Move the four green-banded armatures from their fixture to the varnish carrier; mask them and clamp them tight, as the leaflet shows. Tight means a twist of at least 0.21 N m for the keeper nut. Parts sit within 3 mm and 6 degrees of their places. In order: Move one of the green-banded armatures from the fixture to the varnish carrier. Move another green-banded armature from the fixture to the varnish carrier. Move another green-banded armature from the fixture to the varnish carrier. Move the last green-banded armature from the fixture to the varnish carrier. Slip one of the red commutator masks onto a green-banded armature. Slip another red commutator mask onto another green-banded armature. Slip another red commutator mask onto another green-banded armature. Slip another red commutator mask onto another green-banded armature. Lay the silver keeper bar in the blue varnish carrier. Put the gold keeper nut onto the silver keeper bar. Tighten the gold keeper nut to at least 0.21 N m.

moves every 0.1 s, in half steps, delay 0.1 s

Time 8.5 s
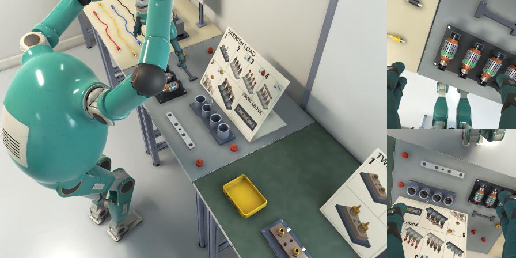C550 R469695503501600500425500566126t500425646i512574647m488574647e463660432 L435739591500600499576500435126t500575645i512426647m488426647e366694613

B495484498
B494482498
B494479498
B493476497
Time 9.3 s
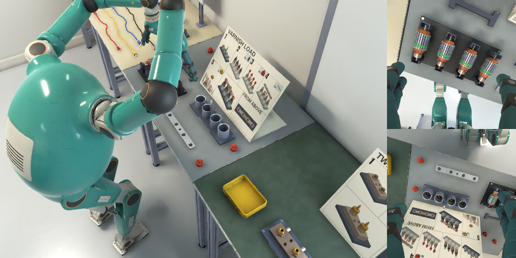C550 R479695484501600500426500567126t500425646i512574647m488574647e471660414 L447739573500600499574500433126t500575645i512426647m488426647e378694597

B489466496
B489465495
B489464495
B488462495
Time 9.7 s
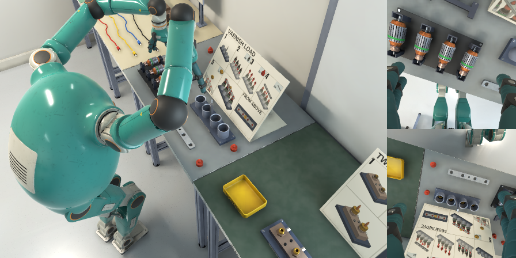C550 R487695470501600500426500568126t500425646i512574647m488574647e479660400 L456739558500600500574500432126t500575645i512426647m488426647e387694583

B488462496
B488461495
B488461495
B488461495
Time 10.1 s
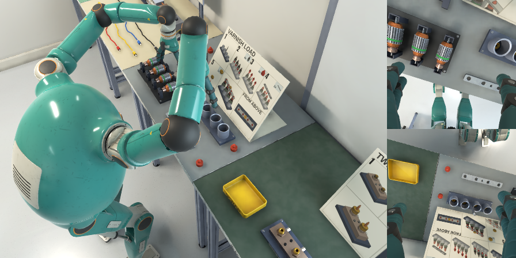C550 R496695453501600500427500569126t500425646i512574647m488574647e487660383 L466739542500600499573500431126t500575645i512426647m488426647e398694568

B488461495
B488462495
B489463496
B489464496
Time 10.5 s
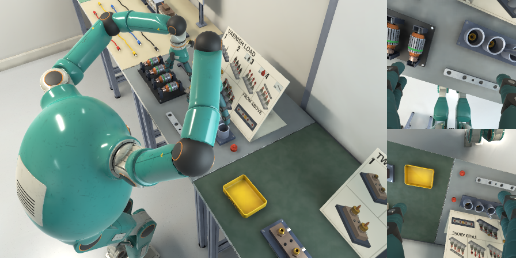C550 R505695435500600500429500570126t500425646i512574647m488574647e494660366 L477739525499600500572500430126t500575645i512426647m488426647e409694552

B489465496
B490467496
B490468496
B490470496
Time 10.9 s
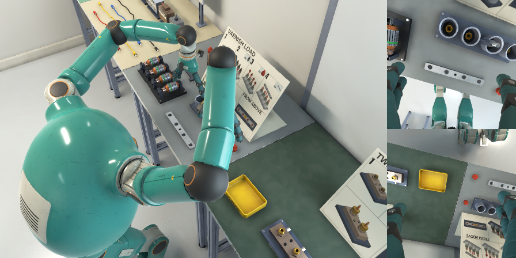C550 R513695420501600500429500571126t500425646i512574647m488574647e501660350 L485739510499600500571500429126t500575645i512426647m488426647e418694538

B491472496
B492474497
B493477498
B494479498
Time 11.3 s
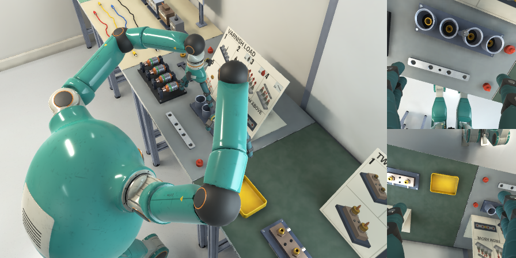C550 R519695407501600500430500572126t500425646i512574647m488574647e506660337 L493739497499600500570500428126t500575645i512426647m488426647e425694526

B495483497
B496486498
B496488499
B497490499
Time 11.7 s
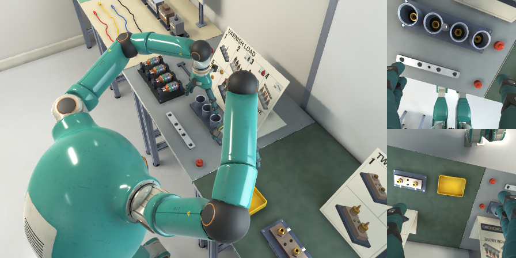C550 R523695399500600500431500572126t500425646i512574647m488574647e510660329 L497739489499600500569500428126t500575645i512426647m488426647e430694518

B498494499
hold
hold
L489504514504502496500t500498500i500502500m500502500
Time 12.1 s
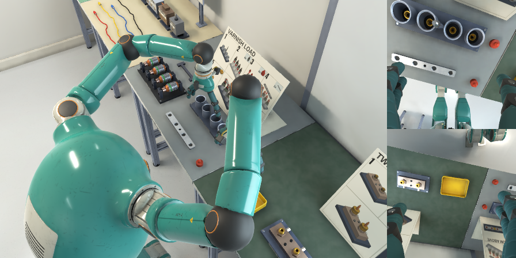C550 R524695395500600500431500572126t500425646i512574647m488574647e511660326 L499739486499600500569500428126t500575645i512426647m488426647e432694515

L479508527507504490500t500496501i500503501m500503501
L467512541511506486500t500485505i500511504m500511504
L459516552516506482500t500496500i500507500m500507500
L454520559519508479500i500507499m500507499
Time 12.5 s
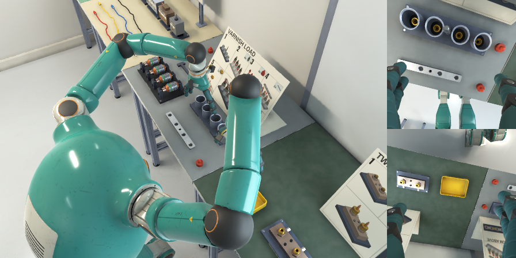C550 R524695396500600500431500572126t500425646i512574647m488574647e511660326 L494741492506600505567499426123t500570647i512430648m488430648e424695520

L451520559519508479500t500499497i500506498m500506498
L450518560519508479500t500492499i500502499m500502499
L451520562519508479500t500490499i500505499m500505499
L451522565519508479500t500491499
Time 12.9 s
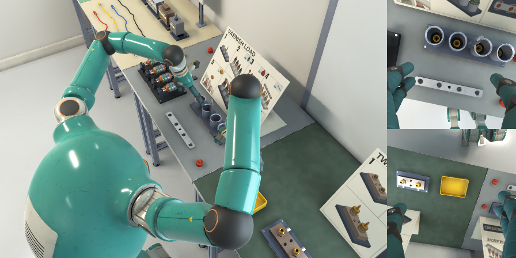C550 R524695396500600500431500572126t500425646i512574647m488574647e511660326 L486745504521596516563499423110t500566646i512439647m488439647e404698527

L451520565519510479500t500493500i500507500m500507500
L451520562519510479500t500494500i500505500m500505500e393502496
L450520560517508478500t500494500i500509500m500509500
L450520560517508478500t500494500i500511500m500511500
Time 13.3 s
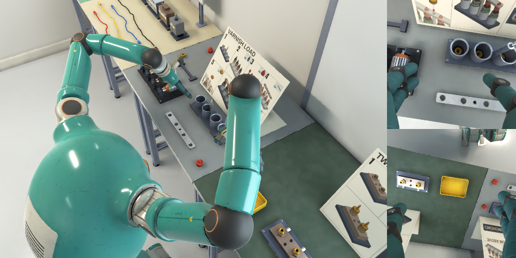C550 R524695396500600500431500572126t500425646i512574647m488574647e511660326 L474750520540587528557501418092t500554646i512445647m488445647e381700529

L451522562519508479500t500494500i500512500m500512500
L453522563519508479500t500494500i500505500m500505500
L451520562519508479500t500494500i500507500m500507500
L453520558519508479500t500493500
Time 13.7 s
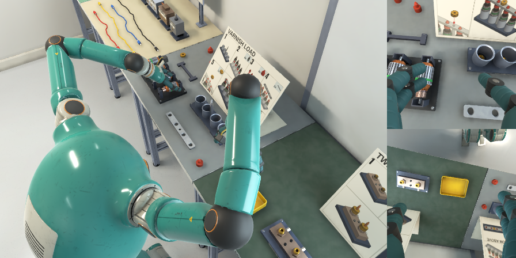C550 R524695396500600500431500572126t500425646i512574647m488574647e511660326 L464754534555575536552503415073t500547646i512457647m488457647e359699524

L459518552517508480500t500493500i500505500m500505500
L467514544513506485500i500505500m500505500
L476512532509504489500t500495500i500505500m500505500
L489506517t500495500i500505500m500505500
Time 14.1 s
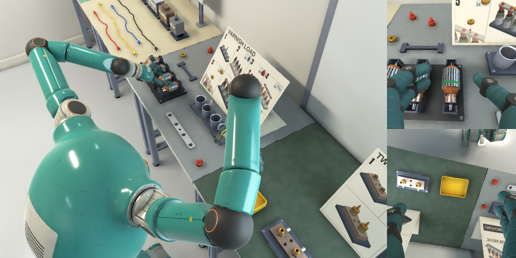C550 R524695396500600500431500572126t500425646i512574647m488574647e511660326 L455757545567561541548507412060t500539646i512462647m488462647e346696516

Lt500493499i500505499m500505499
Lt500485497i500511498m500511498
Lt500499500i500501500m500501500
Lt500504501i500498501m500498501
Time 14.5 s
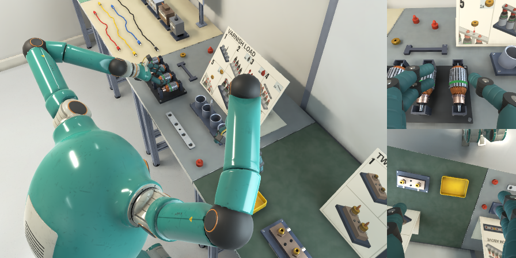C550 R524695396501600500431500572126t500425646i512574647m488574647e511660326 L454758547569559542547507412045t500530645i512469646m488469646e345695515

hold
hold
L501500499t500501500
hold
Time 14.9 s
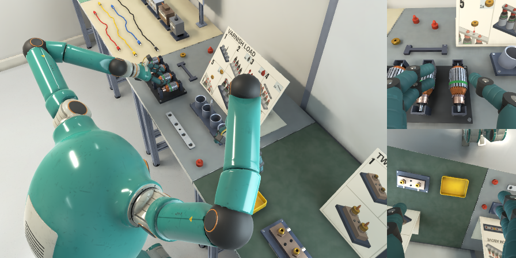C550 R524695396501600500431500572126t500425646i512574647m488574647e511660326 L454758547569559542547507412049t500534646i512468647m488468647e345695515

hold
hold
L503512497
L509524494501502499500
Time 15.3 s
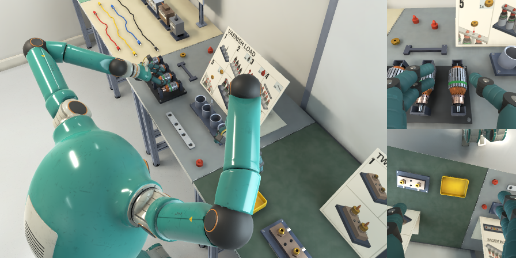C550 R524695396501600500431500572126t500425646i512574647m488574647e511660326 L454758547569559542547507412050t500534646i512468647m488468647e345696515

L514538494
L514548497t500499500i500501500m500501500
L510550499
L506544500t500497500i500502500m500502500
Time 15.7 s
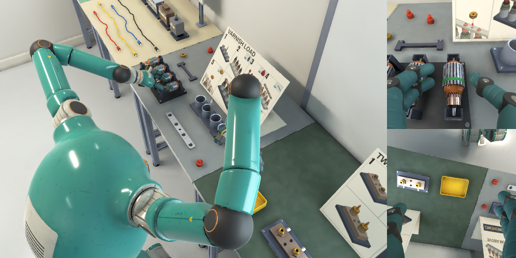C550 R524695396501600500431500572126t500425646i512574647m488574647e511660326 L456766546570558542547507412050t500534646i512468647m488468647e348700519

L503534500t500495499i500504499m500504499
L501522501t500497500i500504500m500504500
L500512500t500495500i500505500m500505500
Li500504500m500504500
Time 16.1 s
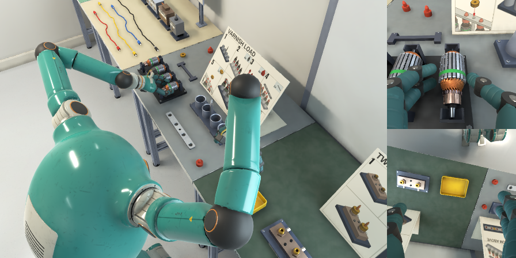C550 R524695396501600500431500572126t500425646i512574647m488574647e511660326 L457774546570558542546507412043t500530645i512471646m488471646e351704521

L500502500t500495500i500505500m500505500
Lt500501500i500505500m500505500
Li500505500m500505500
Li500499500m500505500
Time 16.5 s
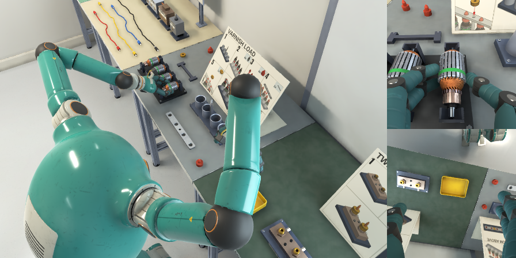C550 R524695396501600500431500572126t500425646i512574647m488574647e511660326 L457774546570558542546507412036t500528646i512475647m488476647e351705521

Lm500502500
Lt500487497i500509498m500507498
Lt500477492i500518494m500515494
Lt500480493i500515495m500514495
L500496500t500480493i500516495m500515495
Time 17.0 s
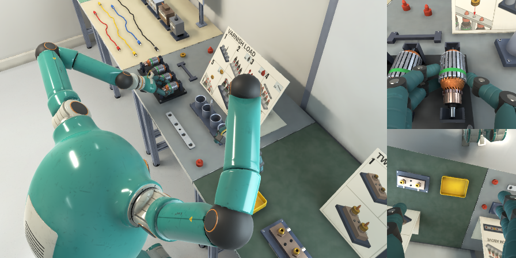C550 R524695396501600500431500572126t500425646i512574647m488574647e511660326 L457774546570558542547507412032t500527645i512477646m488479646e351705521

L500482500t500479493i500517495m500516495
L501464499497498500500m500516494
L503444494487488496500t500476491i500519493m500518493
L506432489475474491500t500473489i500521492m500520492
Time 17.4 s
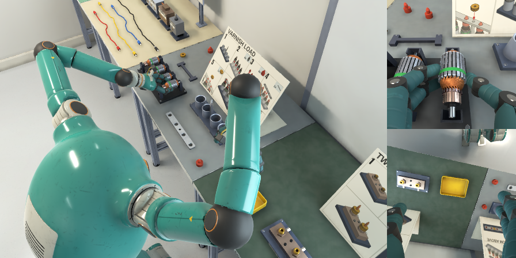C550 R524695396501600500431500572126t500425646i512574647m488574647e511660326 L458769546569559542548505413031t500526645i512478646m488479646e350703521

L510432479463464488500t500472488i500523491m500522491
L519440470458458488500e518488507
L526458461458458488500e535494516
L532472452456456487500e548506523
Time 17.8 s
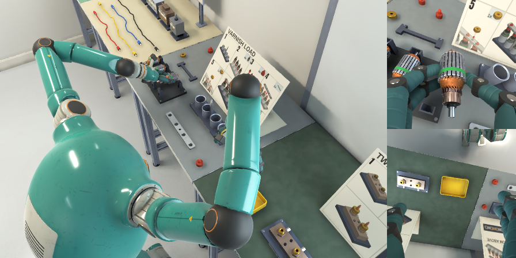C550 R524695396501600500431500572126t500425646i512574647m488574647e511660326 L460756541562566543570478432031t500526645i512478646m488479646e351699520

L536482445456456487500e555514527
L536486442456456487500
L536486442456456487500
L539486442456456487500
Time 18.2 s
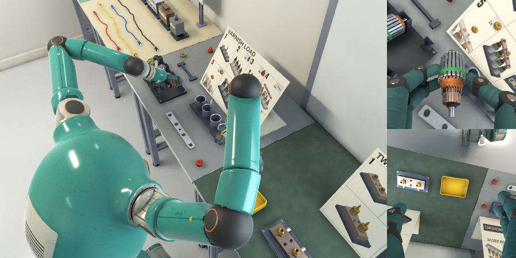C550 R524695396501600500431500572126t500425646i512574647m488574647e511660326 L468753529554574539584454470031t500526645i512477646m488479646e363701526

L537488444456456487500
L536488442456456487500
L536488442456458487500e562506509
L537486444456456487500e558504508
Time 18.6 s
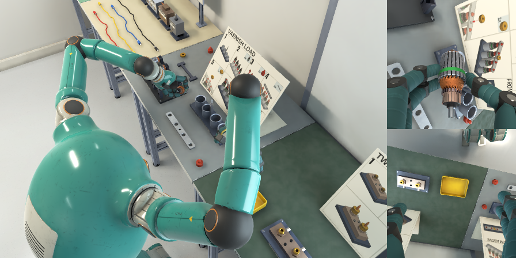C550 R524695396501600500431500572126t500425646i512574647m488574647e511660326 L476751516550581530581444516031t500526645i512477646m488479646e377704529

L537488444456456487500e559506503
L537490444456456487500e555508502
L539492445456456487500
L546494447456456487500
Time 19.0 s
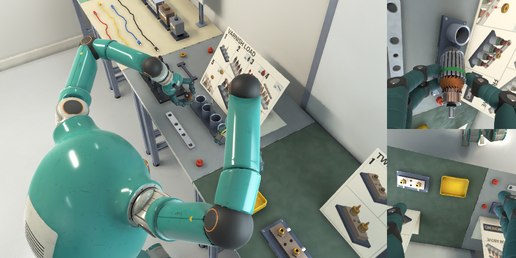C550 R524695396501600500431500572126t500425646i512574647m488574647e511660326 L484749503549585519564450559031t500526645i512477646m488479646e390706530

L553498448458458488500
L561506448456458487500
L573514451456456487500
L580520455459458487500e571536484
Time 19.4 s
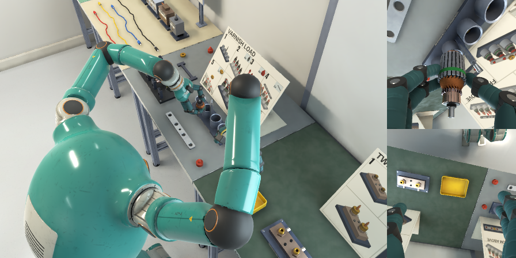C550 R524695396501600500431500572126t500425646i512574647m488574647e511660326 L496749491552585508535470589031t500526645i512477646m488479646e404711529

L578524463463464488500e561534482
L568522470470470490500
L548514478479478493500
L530508488487486496500
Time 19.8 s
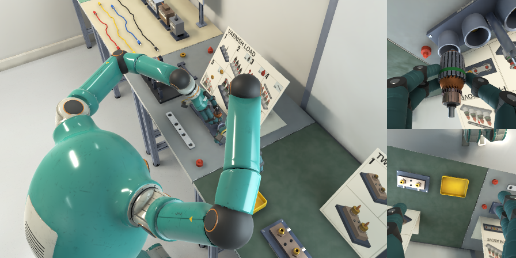C550 R524695396501600500431500572126t500425646i512574647m488574647e511660326 L512754483557582501509493599031t500526645i512477646m488479646e418719525

L514502494494494497500
L503500500499498499500
hold
hold
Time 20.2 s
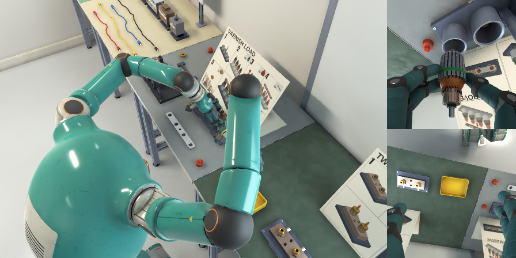C550 R524695396501600500431500572126t500425646i512574647m488574647e511660326 L515755482558582500504497600031t500526645i512478646m488479646e421721524

L506510503499500507500
L513524504496500513500
L513530504497500511500
L507528504499500507500
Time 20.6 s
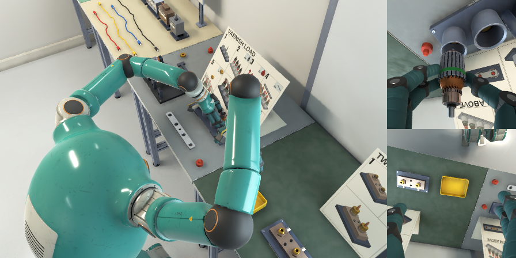C550 R524695396501600500431500572126t500425646i512574647m488574647e511660326 L517759483553585498504499600031t500526645i512478646m488479646e423722523

L501526501
L499524501
L500522500
L500518500
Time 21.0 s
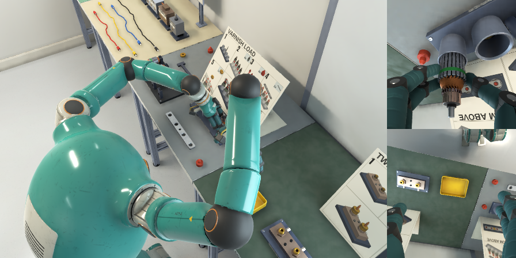C550 R524695396501600500431500572126t500425646i512574647m488574647e511660326 L517765483551586498504500600031t500526645i512478646m488479646e424725522

L500510500
hold
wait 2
L500502500t500486495i500512496m500511496
L500502500501500501500t500499500i500501500m500501500
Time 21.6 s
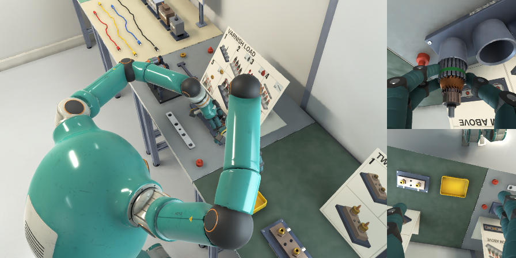C550 R524695396501600500431500572126t500425646i512574647m488574647e511660326 L517767483551586498504500600031t500526645i512477646m488479646e424726522

L500504500t500501500i500499500m500499500
L500500500500500500500t500502500i500498500m500498500
L500498500t500503500i500496500m500497500
L497494500t500507500i500491500m500490500
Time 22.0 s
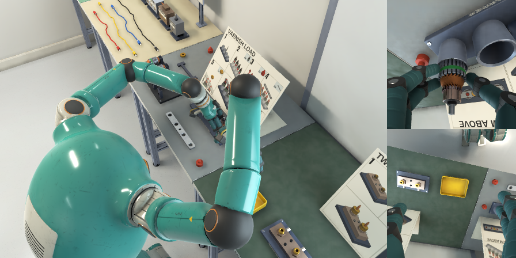C550 R524695396501600500431500572126t500425646i512574647m488574647e511660326 L517768483551586498504500600036t500529645i512475647m488477647e424726522

L489484497
L476472496t500503500
L453456490i500498500e472468517
L434444487504504501500
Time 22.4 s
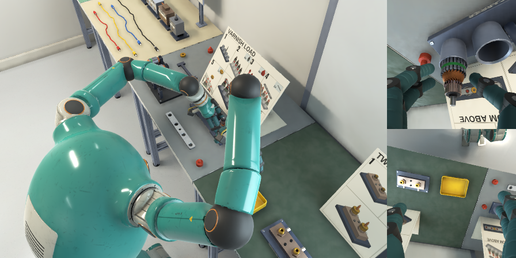C550 R524695396500600500431500572126t500425646i512574647m488574647e511660326 L515764483551586498504500600050t500535645i512467647m488468647e422725523

L426448508520520506500
L430458535532536510500
L439468552539544512500
L444476557542548515500
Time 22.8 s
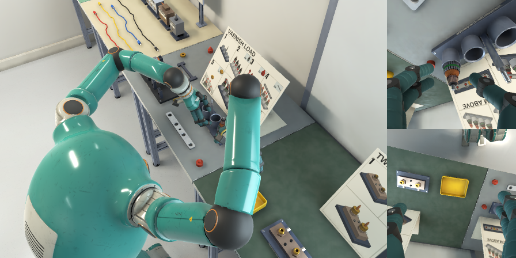C550 R524695396500600500431500572126t500425646i512574647m488574647e511660326 L500753485548588503518487597050t500534645i512467647m488467647e413715527

L446480562545548515500
L449482562544548513500
L449488562544548513500
L449492562544548513500
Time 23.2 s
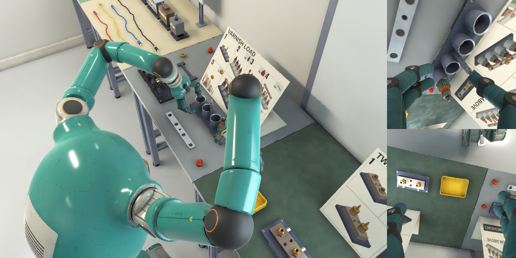C550 R524695396500600500431500572126t500425646i512574647m488574647e511660326 L488748498543589515553461576050t500534645i512467647m488467647e401708530

L451496562544546513500
L453500563544546513500e431482498
L453506566544548513500e424482494
L454510565544548513500e421488491
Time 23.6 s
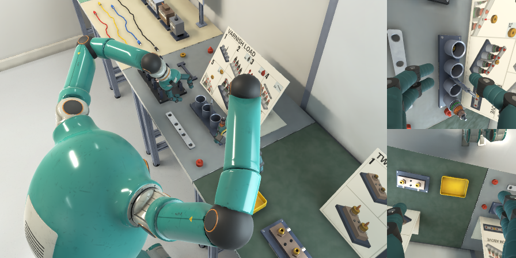C550 R524695396500600500431500572126t500425646i512574647m488574647e511660326 L478747511543586527575449542050t500534645i512467647m488467647e386704530

L454514565544548513500e417492487
L454520567544548513500e414492481
L456522566544548513500e420488475
L456524566545548512500
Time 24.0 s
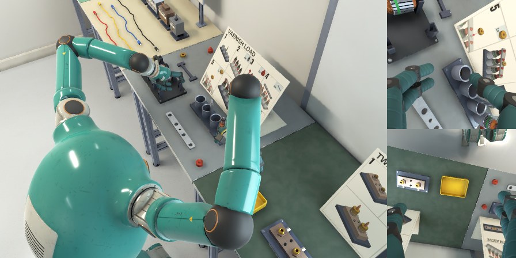C550 R524695396500600500431500572126t500425646i512574647m488574647e511660326 L467750528548578539587452488050t500534645i512467647m488467647e368702527

L457524567545548512500
L456526569544548513500
L456526569544548513500
L456524569542548512500
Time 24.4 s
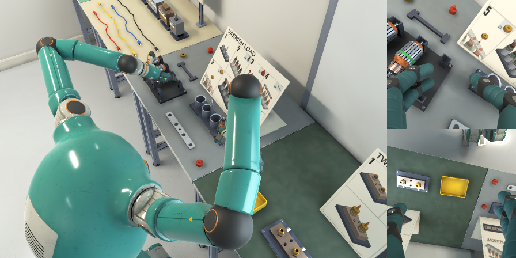C550 R524695396500600500431500572126t500425646i512574647m488574647e511660326 L458756543557569544578471444050t500534645i512467647m488467647e352698521

L458522563541546510500
L461522558538540510500
L473516544527530507500
L483510528517520506500
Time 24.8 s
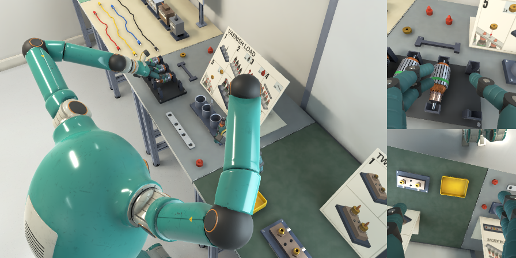C550 R524695396501600500431500572126t500425646i512574647m488574647e511660326 L449760557567561543555499417050t500534645i512467647m488467647e344695515

L491504514508510503500
L499500504503502500500
hold
hold
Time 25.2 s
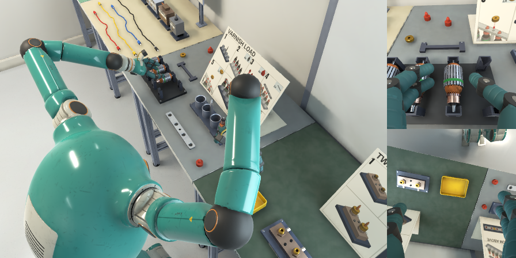C550 R524695396501600500431500572126t500425646i512574647m488574647e511660326 L447762561570559541547507412050t500534645i512467647m488467647e343695514

L504514501
L508530503i500501500
L510546504t500496500i500503500m500503500
L508552506t500497500
